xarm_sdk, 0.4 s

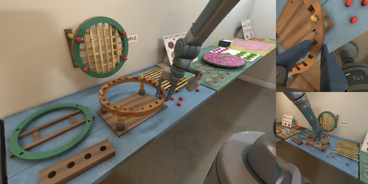R 466 34 117, 16 15 -98, -73 -65 -22, 32. Base. Camera 60 455 516, 71 -45 -54, -53 -85 0
arm.set_servo_cartesian([466.3, 34.4, 117.4, -167.5, 0.4, -48.4])
arm.set_gripper_position(301)
base.move(0.0, 0.0, 0.0)

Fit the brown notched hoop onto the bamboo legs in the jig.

arm.set_servo_cartesian([466.3, 34.9, 118.2, -166.7, 0.5, -48.5])
arm.set_gripper_position(446)
